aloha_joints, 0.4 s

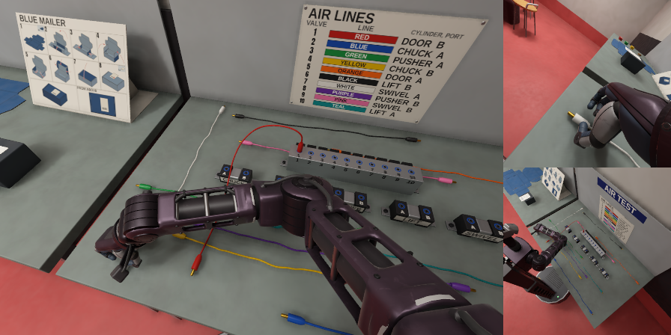R joints 62 -8 -91 94 52 -58 33, 298 273 21, -16 4 -99, 27 96 0, 16, tips 14 20 90, 14 59 92, 5 37 62, -8 33 55, -18 33 49. Torso joints 678. Base. Head 0 50. Camera 128 0 535, 64 0 -77, 0 -100 0
[1.089, -0.134, -1.596, 1.648, 0.910, -1.006, 0.579, 0.19, 0.014, 0.020, 0.090, 0.014, 0.059, 0.092, 0.005, 0.037, 0.062, -0.008, 0.033, 0.055, -0.018, 0.033, 0.049, 0.678, 0.000, 0.000, 0.000, 0.000, 0.872]

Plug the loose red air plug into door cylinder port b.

[1.132, 0.071, -1.497, 1.820, 1.134, -1.019, 0.485, 0.20, 0.014, 0.019, 0.090, 0.014, 0.059, 0.092, 0.005, 0.037, 0.063, -0.008, 0.033, 0.055, -0.018, 0.033, 0.050, 0.678, 0.000, 0.000, 0.000, 0.002, 0.873]
